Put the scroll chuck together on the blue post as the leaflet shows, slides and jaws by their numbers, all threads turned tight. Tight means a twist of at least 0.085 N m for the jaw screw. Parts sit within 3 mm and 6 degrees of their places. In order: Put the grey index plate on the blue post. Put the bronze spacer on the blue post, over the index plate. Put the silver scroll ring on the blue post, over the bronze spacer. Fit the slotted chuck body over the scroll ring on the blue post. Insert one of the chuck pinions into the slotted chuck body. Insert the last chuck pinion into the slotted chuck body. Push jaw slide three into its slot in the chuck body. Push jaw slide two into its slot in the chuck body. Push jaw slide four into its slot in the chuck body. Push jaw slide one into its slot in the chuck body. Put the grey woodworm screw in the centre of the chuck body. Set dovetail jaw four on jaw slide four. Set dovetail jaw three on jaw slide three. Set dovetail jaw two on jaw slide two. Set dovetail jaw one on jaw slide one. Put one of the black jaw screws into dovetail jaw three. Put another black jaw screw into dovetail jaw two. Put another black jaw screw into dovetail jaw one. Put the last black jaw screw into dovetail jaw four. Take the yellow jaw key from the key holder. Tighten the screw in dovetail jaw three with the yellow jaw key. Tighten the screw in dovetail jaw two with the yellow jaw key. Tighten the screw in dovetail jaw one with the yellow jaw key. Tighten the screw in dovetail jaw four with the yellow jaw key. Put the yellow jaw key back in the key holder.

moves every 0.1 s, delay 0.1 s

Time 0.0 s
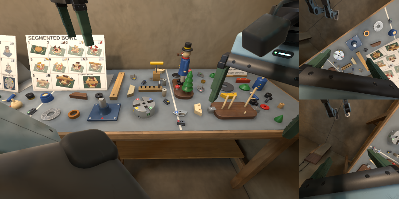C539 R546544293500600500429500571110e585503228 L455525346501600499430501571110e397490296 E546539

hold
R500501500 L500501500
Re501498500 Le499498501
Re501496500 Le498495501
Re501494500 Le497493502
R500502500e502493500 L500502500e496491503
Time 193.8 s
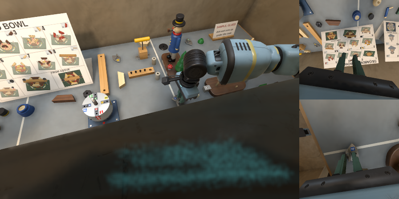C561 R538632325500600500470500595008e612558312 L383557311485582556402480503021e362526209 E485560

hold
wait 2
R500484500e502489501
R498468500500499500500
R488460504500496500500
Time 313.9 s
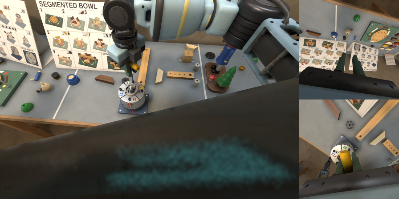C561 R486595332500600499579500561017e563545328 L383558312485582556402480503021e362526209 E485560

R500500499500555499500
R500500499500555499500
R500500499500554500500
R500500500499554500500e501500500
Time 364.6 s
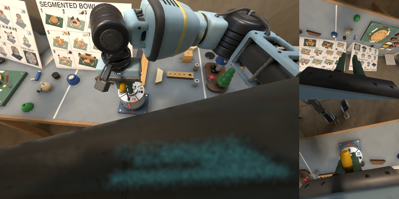C560 R483595311501600499406501534017e557551327 L383558312485582556402480503021e362526210 E485560

R500499501501552500500
R500497501500533500500
R500494500500508500500
R500494499501479500500
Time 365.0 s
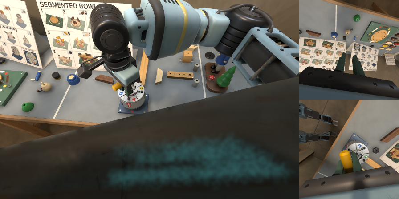C561 R483594312501600499434501575017e558549327 L383558312485582556402480503021e362526210 E485560

R500498499500456500500
R500501499500447500500e500496501
R500500499500446500500
R501500500500446500500
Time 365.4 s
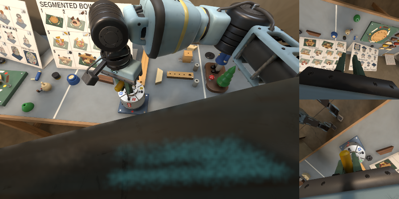C561 R483593311501600500402501521017e557548328 L383558312485582556402480503021e362526210 E485560

R500499500499445500500
R500500500499445500500
R500500500500445500500e501496500
R500500500500445500500
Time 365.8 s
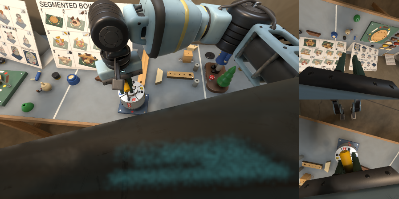C561 R483593311501600499418500443017e557547328 L383558312485582556402480503021e362526210 E485560

R500499500500445500500
R501501501499446500500
R501500501499446501500
R501500500500445501500e502497501
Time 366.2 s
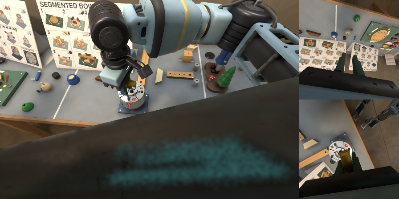C561 R484593312501600499485499401017e558547328 L383558312485582556402480503021e362526210 E485560

R500500500500445500500
R500500501500445500500
R499499500500445500500
R500500500500445500500
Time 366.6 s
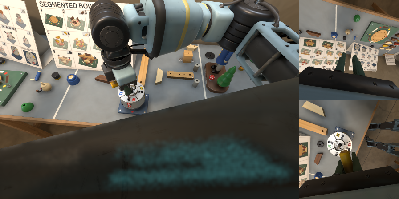C561 R484593312501600499563499422017e558546328 L383558312485582556402480503021e362526209 E485560

R500500500500445500500e500496500
R500500501500446501500
R500499501500446501500
R499500500499445500500
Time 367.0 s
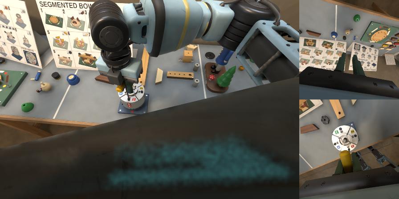C561 R484593312500600500600499492017e558545328 L383558312485581556402480503021e362526210 E485560

R499500499500445500500
R499500500500445500500e500497500
R500500500500445500500
R500500500500445501500
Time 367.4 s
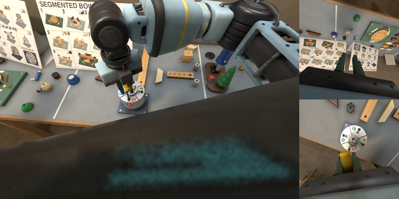C561 R483593312501600500573499568017e558545328 L383558312485581556402480503021e362526210 E485560

R500501500499449501500
R500502500500468500500
R500504499
R500504500
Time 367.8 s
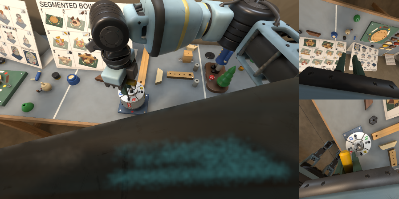C561 R483594312501600500523500597017e558546328 L383558312485582556402480503021e362526210 E485560

R500503501499500500500
R500502502
hold
R500500501501500500500
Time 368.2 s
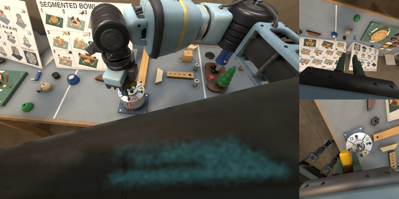C560 R483595312501600498522501597017e558547328 L383558312485581556402480503021e362526210 E485560

hold
R500500500501504500500
R500500501501523500500e500497500
R500500501501543500500
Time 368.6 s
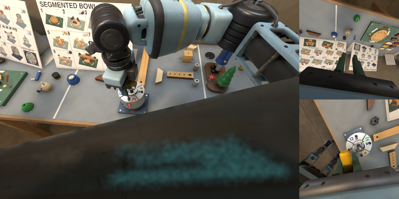C561 R483595312501600499529501596017e558546328 L383558312485582556402480503021e362526210 E485560

R500500502500553499500
R500501501500555499500
R501501500501555500500
R501500500501554500500e501499500
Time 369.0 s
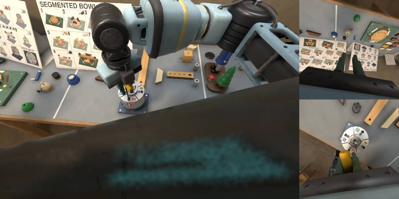C560 R483595312501600499588500548017e558547328 L383558312485581556402480503021e362526210 E485560

R501500500501555500500
R500500501500555499500
R500500501500555499500
R500500500501555499500e499500500
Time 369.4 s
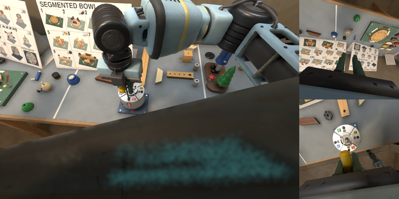C560 R484595312501600499595499468017e558548328 L383558312485581556402480503021e362526210 E485560

R500500500501555500500
R500500500501554500500
R500500500501555500500
R500500500501555500500e500500500
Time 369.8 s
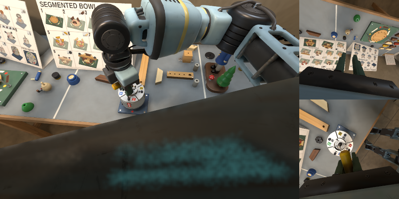C560 R484595312501600499542499409017e558549328 L383558312485582556402480503021e362526210 E485560

R500500501500555500500
R500500501500555500500
R500500500500555500500
R499500500501555499500e499500500
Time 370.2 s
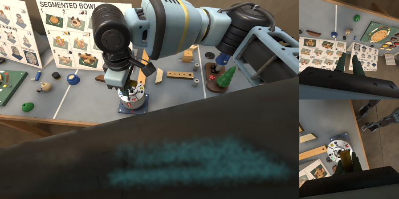C560 R484595312500600499461499408017e558550327 L383558312485581556402480503021e362526210 E485560

R499500500501555499500
R499500500501555500500
R499500501501554500500
R499500501500554500500
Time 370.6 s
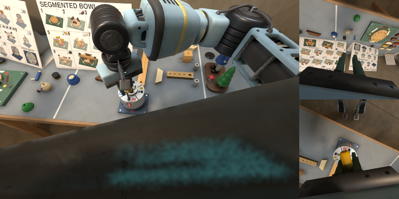C560 R483595312501600499406501465017e557551327 L383558312485581556402480503021e362526210 E485560

R499500501501555500500e501501500
R500500501501555500500
R500500501501555500500
R500500501501551500500
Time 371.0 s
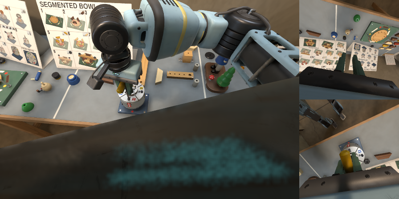C560 R483595312501600499411501545017e557552327 L383558312485581556402480503021e362526210 E485560

R500497501501532500500
R500494500500508500500
R500494500500479500500e499492501
R500498499500457500500e500493501
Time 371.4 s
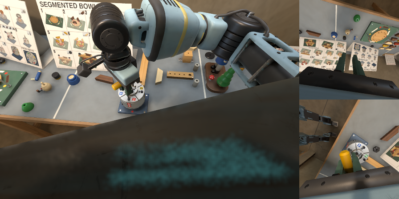C561 R483593312501600499430501571017e557551327 L383558312485582556402480503021e362526210 E485560

R500500499500447500500
R500501499500445500500
R500500499500445500500
R500500500499445500500
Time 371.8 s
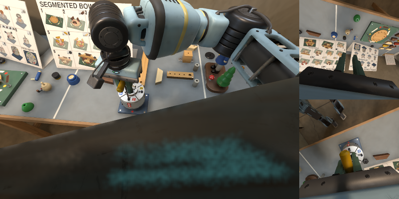C561 R483594311501600500400501501017e557550327 L383558312485582556402480503021e362526210 E485560

R501500501499446500500e502495501
R501500500500446501500
R501499500500445501500
R500500500500445500500
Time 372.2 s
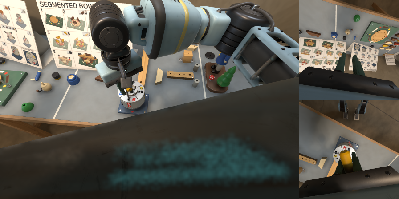C561 R483593311500600499431500428017e558549327 L383558312485582556402480503021e362526210 E485560

R500500501500445500500
R500500500500445500500
R501500500500446500500e501495500
R500500500500445500500
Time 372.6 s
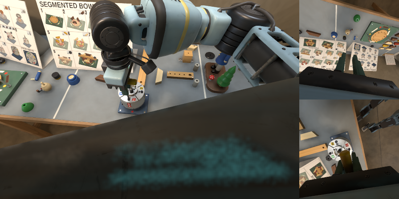C561 R484593311501600499506499400017e558548327 L383558312485582556402480503021e362526210 E485560

R500499501500445500500
R499500501499445500500
R499500500500445500500
R500500500500446501500
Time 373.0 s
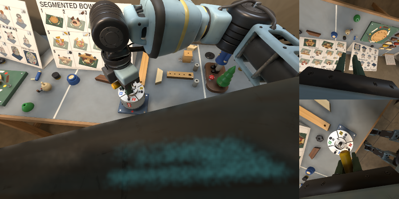C561 R483593312501600499577499436017e557548328 L383558312485582556402480503021e362526210 E485560

R501500500500446501500e502496501
R500500500500445500500
R499500500500445500500
R499499501499445500500
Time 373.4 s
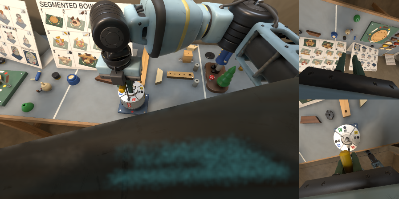C561 R483593312501600500599499513017e558547328 L383558312485582556402480503021e362526210 E485560

R499500501499445500500
R500500500500445501500e501497500
R500500499500446501500
R500500499500449500500
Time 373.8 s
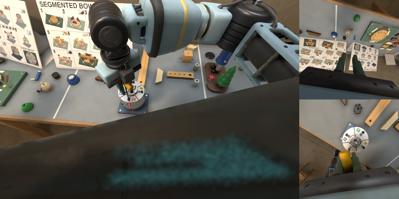C561 R483593312501600500558500581017e558546328 L383558312485581556402480503021e362526210 E485560

R500503499500468500500
R500504500500489500500
R500504501
R500503501500500500500
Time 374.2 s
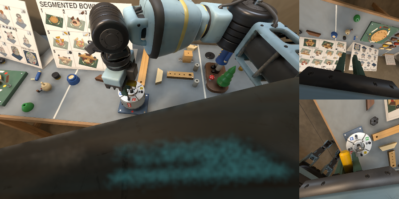C561 R483595312501600499523500597017e558547328 L383558312485582556402480503021e362526210 E485560

R500502501
hold
hold
R500501502500522500500
R501501501501545500500
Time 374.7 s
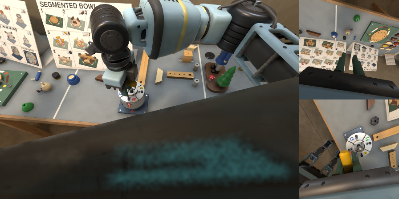C560 R483595312501600499527501596017e558547328 L383558312485581556402480503021e362526210 E485560

R501501501501554500500e501499500
R500501501501555499500
R500500501500555499500
R501500501500555500500
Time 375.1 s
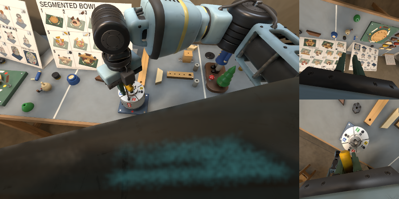C560 R483595312501600499588500548017e558548328 L383558312485581556402480503021e362526210 E485560

R501501500501555500500
R500501500501555499500
R500500500501554499500e499499500
R500500501500554500500
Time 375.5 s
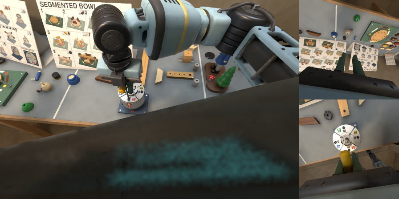C560 R483595312501600499595499468017e558549328 L383558312485581556402480503021e362526210 E485560

R500500501500555500500
R500500500501555500500
R500500500501555500500
R500500500501555500500e500500500
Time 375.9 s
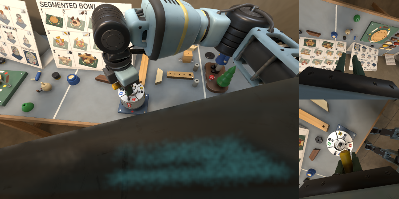C561 R484595312501600499542499409017e558550327 L383558312485582556402480503021e362526210 E485560

R500500500500555500500
R500500500500554500500
R500500501500554500500
R499500500501555499500
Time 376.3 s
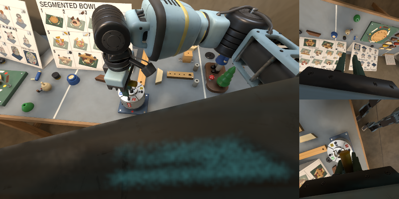C561 R484595312500600499462499407017e558552327 L383558312485582556402480503021e362526210 E485560

R499500500501555499500e498501500
R499500500501555500500
R499500501501555500500
R499500501501554500500e501491501
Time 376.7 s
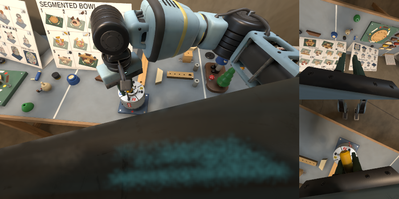C560 R483595311501600499406501465017e557553327 L383558312485582556402480503021e362526210 E485560

R499500501501554500500e502487502
R499500501501555500500
R500500501500555500500
R499500501501551500500e501501500
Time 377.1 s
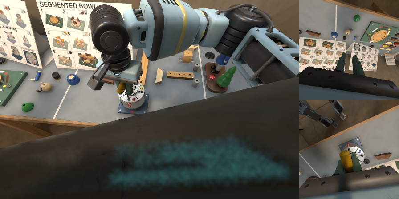C560 R483595312501600499410502544017e557551327 L383558312485582556402480503021e362526210 E485560

R499497500501532500500
R500494500501508500500
R500495500500479501500
R501498499500457501500
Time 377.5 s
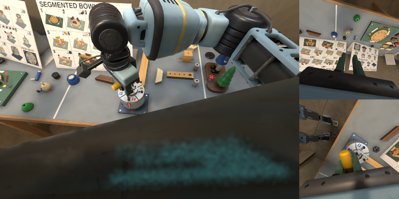C561 R483594312501600500429501571017e557549327 L383558312485581556402480503021e362526210 E485560

R500500499499447500500
R500500499500445500500
R500500500500445500500e501495500
R501500500500446500500
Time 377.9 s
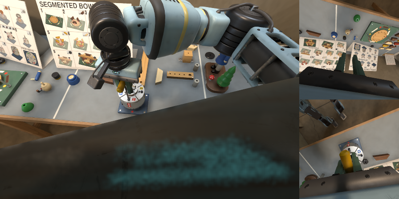C561 R483594311500600500400500500017e557549327 L383558312485582556402480503021e362526210 E485560

R501500501499446500500
R501501500499445500500
R500500500500445500500
R500499500500445500500e500495501
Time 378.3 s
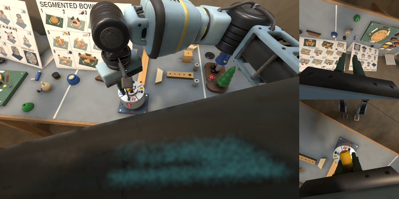C561 R483594312501600499431500427017e558548328 L383558312485582556402480503021e362526210 E485560

R500499500500445500500
R501500501500445501500
R501500501500445501500
R500500500500446500500
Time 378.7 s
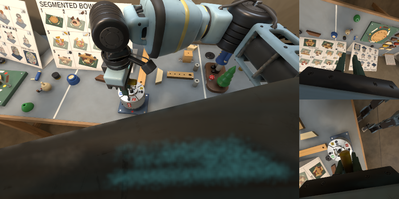C561 R484594312500600499517499401017e558547328 L383558312485582556402480503021e362526210 E485560

R499500500500446500500e499496500
R499500500500445500500
R500500501500445500500
R500500500500445500500
